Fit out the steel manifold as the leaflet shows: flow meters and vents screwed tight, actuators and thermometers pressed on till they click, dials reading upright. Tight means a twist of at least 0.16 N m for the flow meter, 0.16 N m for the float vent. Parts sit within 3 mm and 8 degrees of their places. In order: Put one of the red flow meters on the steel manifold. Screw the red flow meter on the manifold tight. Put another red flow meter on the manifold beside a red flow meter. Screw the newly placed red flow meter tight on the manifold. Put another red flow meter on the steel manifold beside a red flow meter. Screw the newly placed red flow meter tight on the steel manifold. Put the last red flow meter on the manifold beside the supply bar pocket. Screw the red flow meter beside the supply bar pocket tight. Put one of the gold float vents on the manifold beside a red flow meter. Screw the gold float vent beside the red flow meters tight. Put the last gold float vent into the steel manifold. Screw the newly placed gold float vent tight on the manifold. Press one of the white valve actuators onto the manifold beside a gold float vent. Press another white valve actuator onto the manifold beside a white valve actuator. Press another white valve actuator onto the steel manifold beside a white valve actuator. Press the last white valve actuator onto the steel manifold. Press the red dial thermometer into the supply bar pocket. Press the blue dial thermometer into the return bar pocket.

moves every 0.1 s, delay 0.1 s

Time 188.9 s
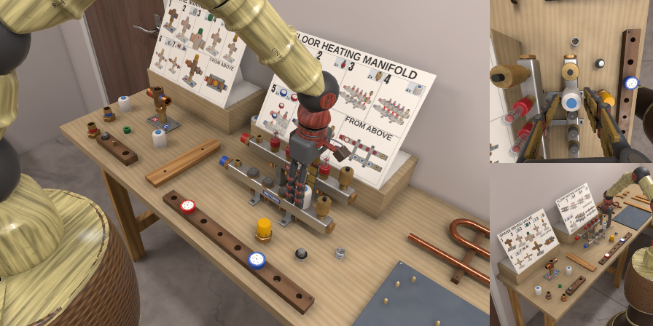C540 R534662414500600500431500428054e461520387

hold
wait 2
R499489500
R499478500
R499461500
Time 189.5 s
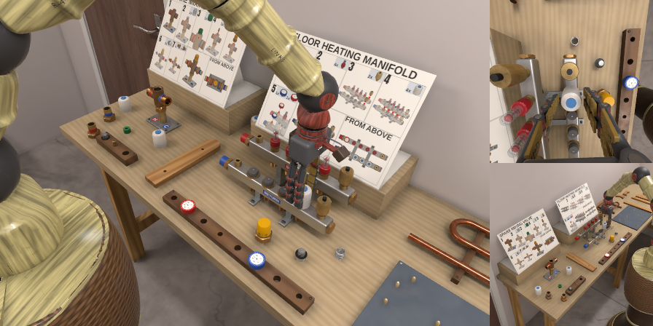C540 R533661414500600500431500428054e461520386

R496452501500500500508
R486453512501500499500
R473464526501501499500
R462476539502502498500
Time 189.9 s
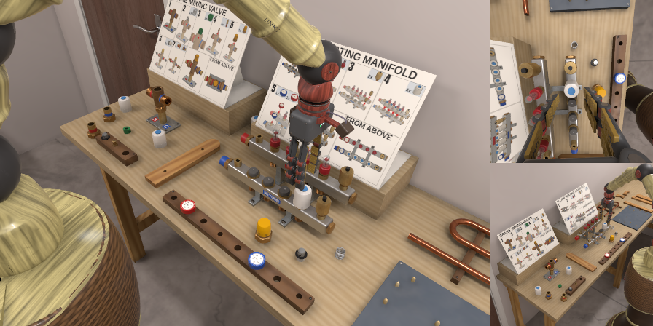C540 R532645416501600501431501428054e452511384

R459483548503502497500
R457488551504502497500
R458491553504503497500
R460494554505503498500
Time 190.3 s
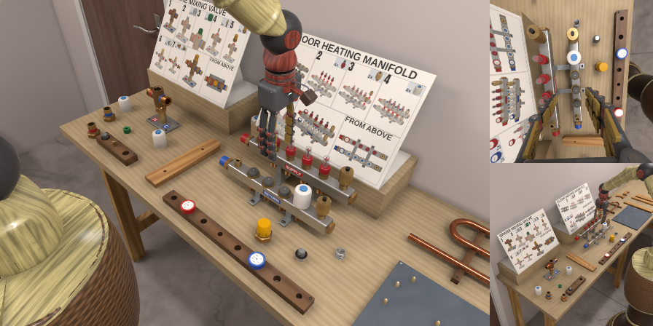C540 R514637436506600505429507430062e437504390

R463495557505502498500
R466496559505502497500
R470497561505502497500
R475498563505502497500
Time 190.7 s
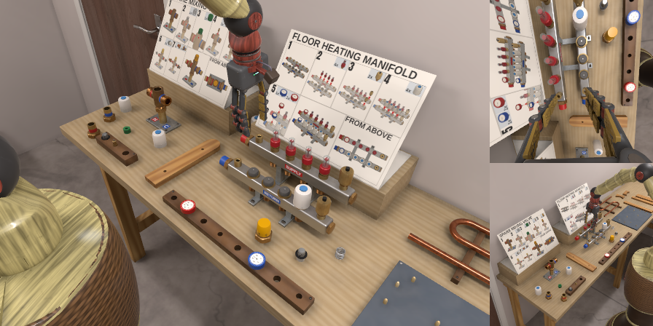C540 R500636460510599510427514433062e430504398

R481499565505502498500
R489500568505502497500
R497502568505503497500
R507505566505503497500
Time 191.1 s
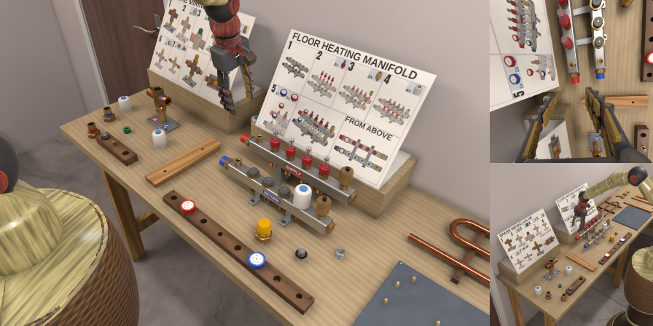C540 R494636483514598514426520436062e429507407

R516509563506502497500
R524516559506502497500
R529523551506502497500
R526527538506502497500
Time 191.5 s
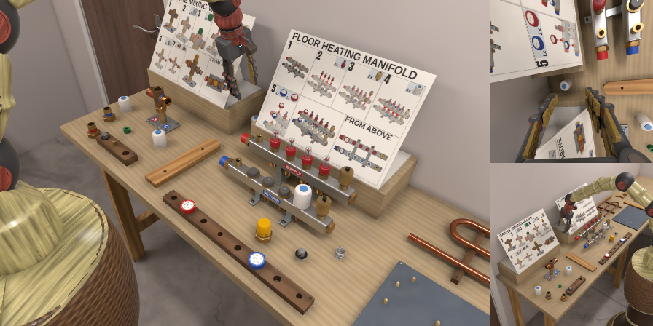C540 R499640509518597518424526440062e434518422

R520528523506502496500
R510521510505502497500
R504513502504501497500
R501505499
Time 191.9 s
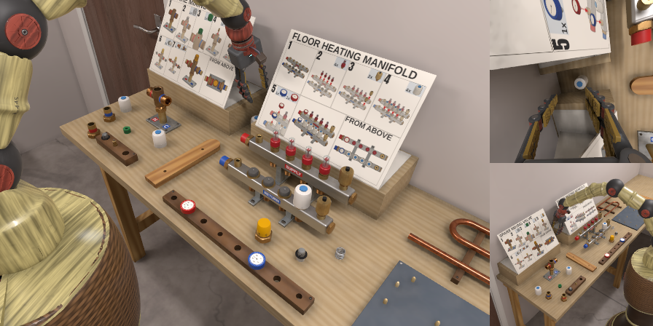C540 R507651520522595523423532444062e440529430

hold
hold
hold
hold
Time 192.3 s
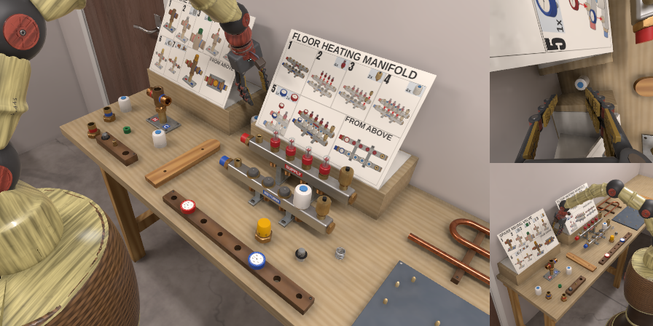C540 R508653520524594525424534445062e440530430

hold
R499499499
R499503499e503511505
R499512499e503519505
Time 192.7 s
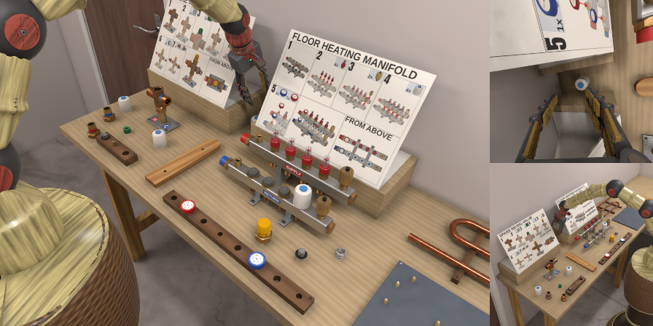C540 R508653520524594525424534445062e440530430

R499521499e503526506
R500524499e504528506
R500519499e503525505
R499516499e502523504
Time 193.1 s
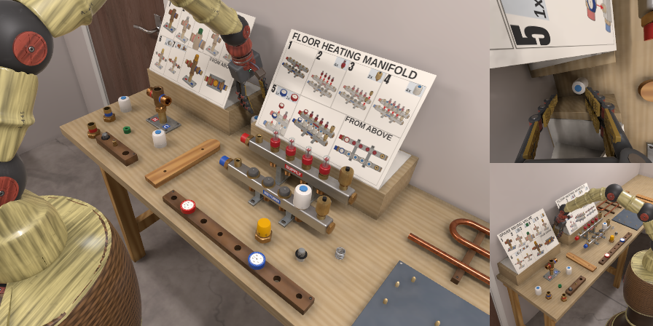C540 R508662521524594525424534445062e440537431

R499514498e502522504
R499512499e502521504
Re501517503
hold
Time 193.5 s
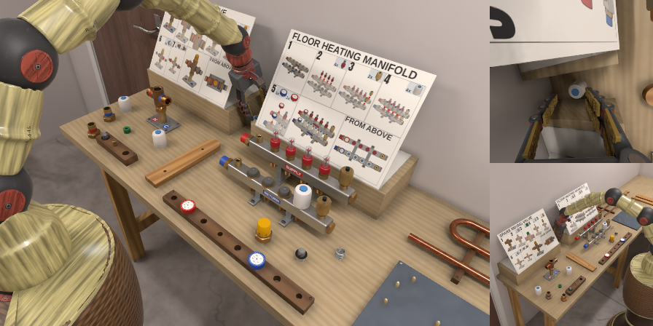C540 R508668520524594525424534445062e440544431

hold
hold
hold
hold
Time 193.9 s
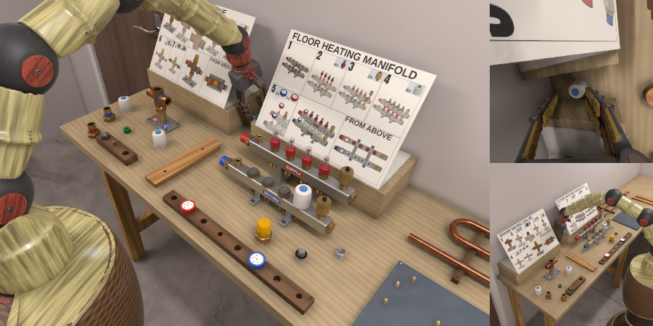C540 R508668520524594525424534445062e440545430

hold
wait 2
R501507500500501500500
R502516501500502501500
R502526500500501501500
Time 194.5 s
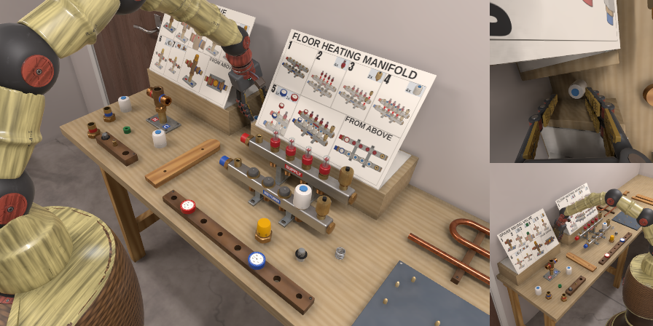C540 R508668521524594525424534445062e440545431

R501527500
R499522499
R498513498500500499460
R499504499500500499460
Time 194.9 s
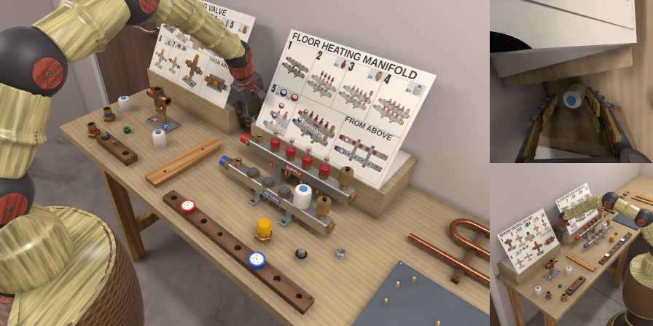C540 R509680521523594524423533446062e443552434

R499501499500500500460
hold
R499499499500499500460
R499499499500499500460
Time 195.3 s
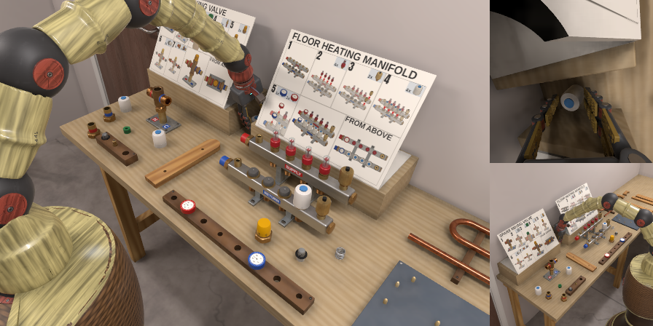C540 R509681521523594524423533446052e443553434

R499499499500500500490
R499499499500501500490
R499499499500500500490
hold
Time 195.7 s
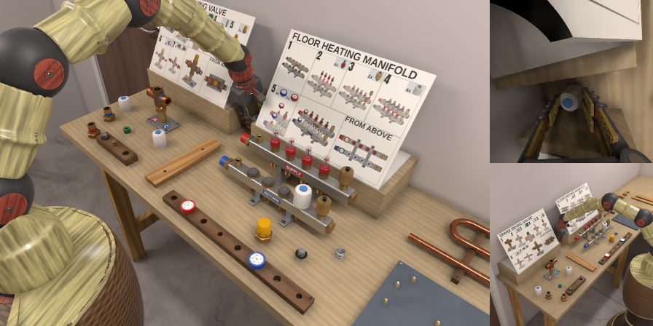C540 R509681521523594524423533446047e443553434

hold
hold
hold
R499490499
R499478498
